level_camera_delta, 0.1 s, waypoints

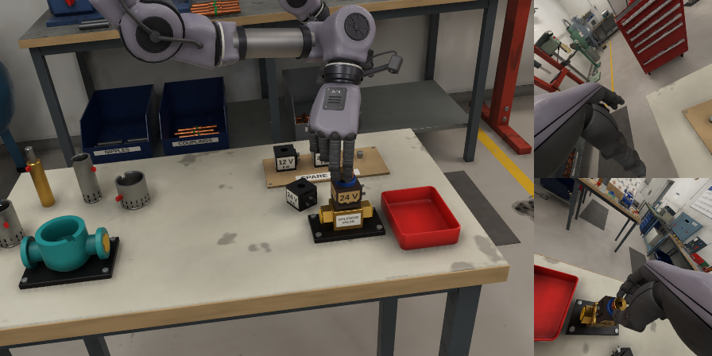R 94 467 746, 0 100 0, -29 0 -96, 18, tips 15 30 124, 22 64 125, 5 63 124, -11 40 63, -27 38 57. L 139 455 1119, 0 100 0, -95 0 -30, 96, tips 15 12 123, 26 -105 124, 5 -106 125, -16 -106 122, -40 -102 103. Camera 589, -4 54 84, 100 8 0

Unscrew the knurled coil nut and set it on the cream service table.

R500500500500430500485t501515495i499492497m500495498r500500497l500500498 L500500500
